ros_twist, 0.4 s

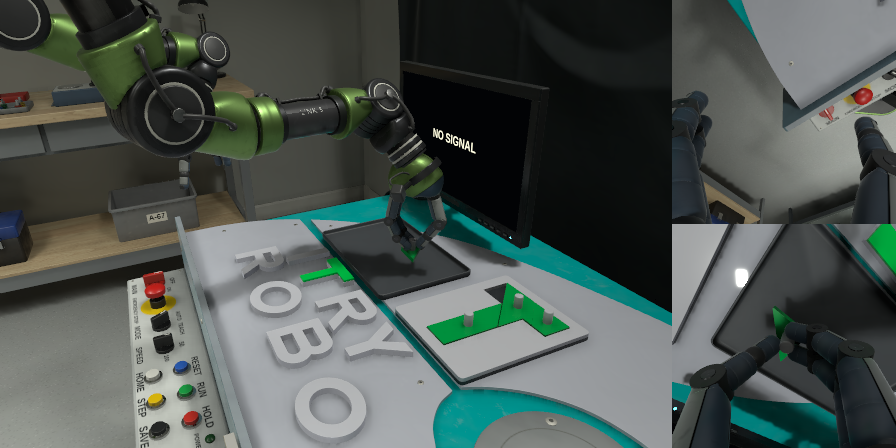R 461 -539 64, 0 0 -100, 9 100 0, 4, tips 0 -11 144, 12 9 146, -12 10 146. L 544 -77 134, 0 0 -100, -100 0 0, 126, tips 0 75 145, 12 -74 147, -12 -74 147. Camera -307 -676 459, 85 31 -42, 32 -95 -5

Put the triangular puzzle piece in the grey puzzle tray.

right_twist: {linear: {x: 0.060, y: 0.181, z: -0.012}, angular: {x: 0.00, y: 0.00, z: 0.00}}
right_gripper: {position: 0.001}
right_thumb: {thumb_x: 0.000, thumb_y: 0.000, thumb_z: 0.000}
right_index: {index_x: 0.000, index_y: 0.000, index_z: 0.000}
right_middle: {middle_x: 0.000, middle_y: 0.000, middle_z: 0.000}
left_twist: {linear: {x: 0.000, y: 0.000, z: 0.000}, angular: {x: 0.00, y: 0.00, z: 0.00}}
left_gripper: {position: 0.126}
left_thumb: {thumb_x: 0.000, thumb_y: 0.000, thumb_z: 0.000}
left_index: {index_x: 0.000, index_y: 0.000, index_z: 0.000}
left_middle: {middle_x: 0.000, middle_y: 0.000, middle_z: 0.000}
